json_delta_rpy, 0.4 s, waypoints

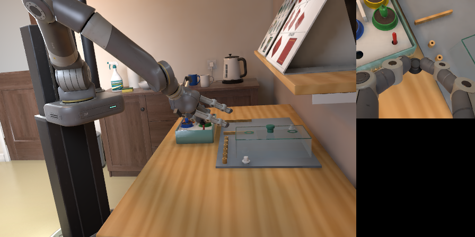R 497 268 124, 0 71 -70, 99 9 10, 11, tips 0 -19 176, 30 116 164, 0 16 178, -30 119 162. Base. Camera 1184 -564 422, -67 69 -26, 73 68 -9

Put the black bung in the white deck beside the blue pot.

{"arm": {"position": {"x": -93.8, "y": 14.5, "z": -11.6}, "rotation": {"roll": 0.0, "pitch": 0.2, "yaw": 2.1}, "grip": 0.00, "thumb": {"thumb_x": 0.0, "thumb_y": 2.5, "thumb_z": -0.7}, "index": {"index_x": 0.0, "index_y": -0.1, "index_z": 0.1}, "middle": {"middle_x": 0.0, "middle_y": -4.3, "middle_z": -1.7}, "ring": {"ring_x": 0.0, "ring_y": 0.5, "ring_z": -0.7}}}
